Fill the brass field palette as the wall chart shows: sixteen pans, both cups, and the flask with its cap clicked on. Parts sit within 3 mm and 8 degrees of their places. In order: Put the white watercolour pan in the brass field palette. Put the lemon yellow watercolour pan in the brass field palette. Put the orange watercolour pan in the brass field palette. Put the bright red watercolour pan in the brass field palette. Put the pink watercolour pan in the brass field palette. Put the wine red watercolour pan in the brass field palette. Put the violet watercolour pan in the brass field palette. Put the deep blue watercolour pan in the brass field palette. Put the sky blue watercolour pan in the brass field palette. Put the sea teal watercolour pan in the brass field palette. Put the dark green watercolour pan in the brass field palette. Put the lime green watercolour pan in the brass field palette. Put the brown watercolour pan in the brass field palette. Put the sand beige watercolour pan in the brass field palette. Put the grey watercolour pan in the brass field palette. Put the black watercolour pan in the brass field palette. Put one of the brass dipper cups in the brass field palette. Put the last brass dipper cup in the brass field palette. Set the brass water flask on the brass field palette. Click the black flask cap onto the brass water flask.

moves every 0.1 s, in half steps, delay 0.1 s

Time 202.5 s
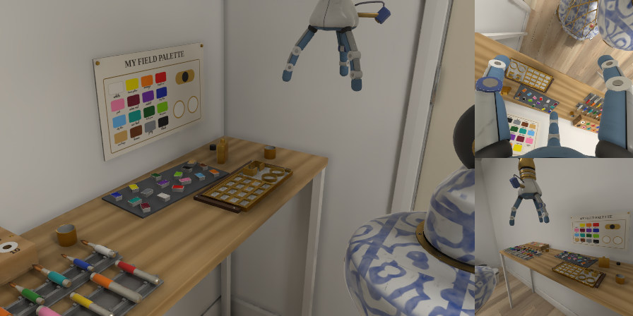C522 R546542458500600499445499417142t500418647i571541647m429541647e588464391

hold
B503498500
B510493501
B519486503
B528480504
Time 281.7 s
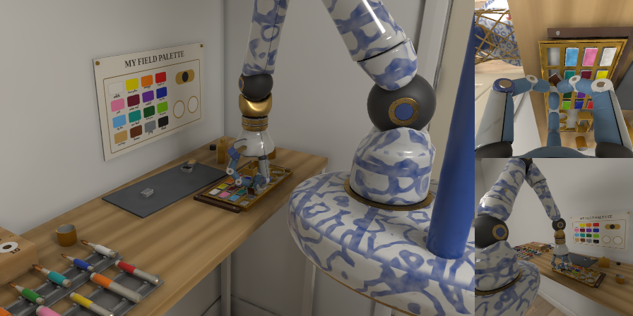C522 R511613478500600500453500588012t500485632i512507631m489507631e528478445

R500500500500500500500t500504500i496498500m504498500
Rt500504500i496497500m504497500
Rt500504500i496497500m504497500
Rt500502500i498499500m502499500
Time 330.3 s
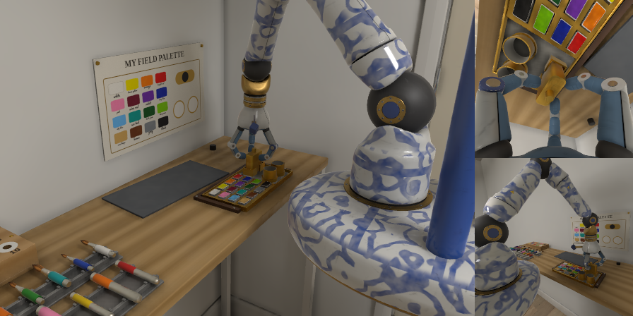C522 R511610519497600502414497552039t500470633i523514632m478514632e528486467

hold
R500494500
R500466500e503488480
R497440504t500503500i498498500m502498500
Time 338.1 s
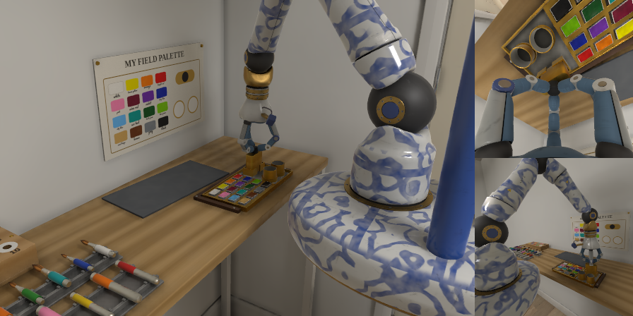C522 R512604518498600502401498513016t500484631i514508631m486508630e533482465

R500492500
R500494500
hold
hold
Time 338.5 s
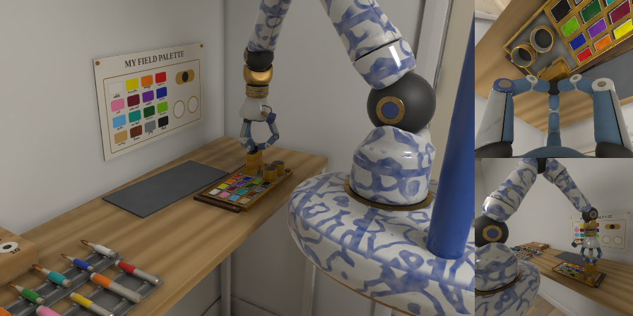C522 R512603518498600501401498513015t500484631i514507632m487508631e533482465

R500502500t500512491i482491486m516490486
R500506500t500504497i493496496m506496496
R500506500t500499500i500500501m500500501
Ri501501500m499501500
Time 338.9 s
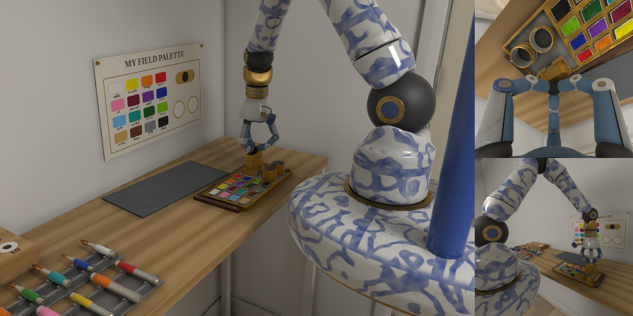C522 R512604518498600501401498513015t500484631i514507632m487508631e533482465

Rt500498500i502501500m498501500
R500498500t500500499i500500499m500500499
R500486500t500497500i502502500m498501500
R500470498t500497500m498502500
R503452494t500492500i507505500m492504500
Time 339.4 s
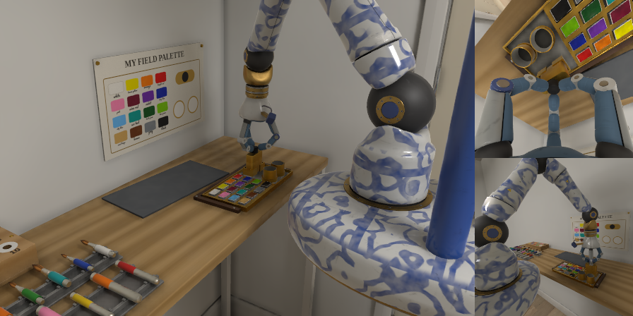C522 R512603518498600501401498513019t500482631i516508632m485509631e533481465

R508438489t500488502i511506500m489506501
R520420475
R529410456t500494501
R540410440i503502501
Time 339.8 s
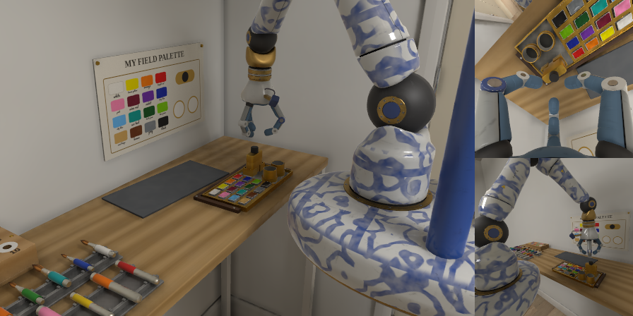C522 R514590515498600501401498513041t500470633i525514632m476514632e540474457

R543420434m498501500
R539440444
R531460456
R516480476
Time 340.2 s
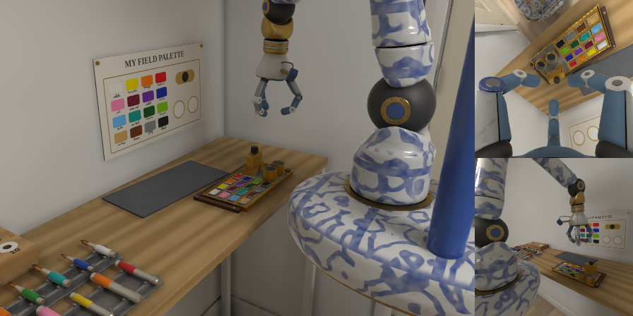C522 R522573502497600502401497513047t500468633i528515633m473516632e558466443

hold
R500500500
hold
hold
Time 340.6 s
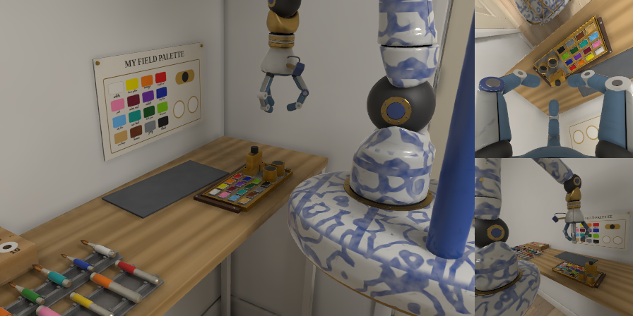C522 R524570499498600501401498513047t500468633i528516633m472516632e563465440

hold
hold
hold
hold
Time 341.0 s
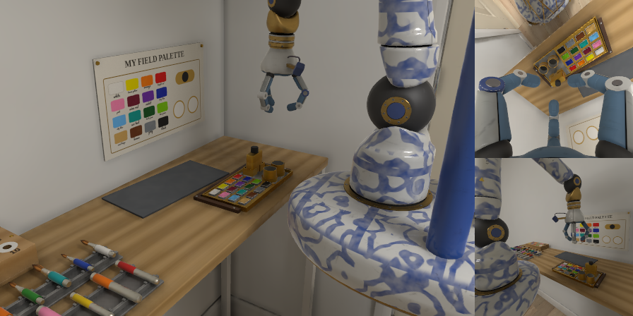C522 R524570499498600501401498513047t500468633i528516633m472516632e563465440

hold
hold
hold
hold
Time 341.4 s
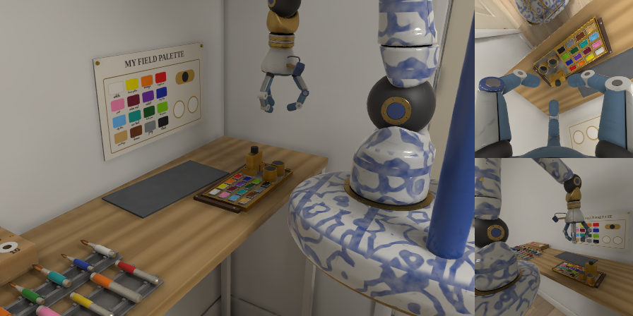C522 R524570499498600501401498513047t500468633i528516633m472516632e563465440

done
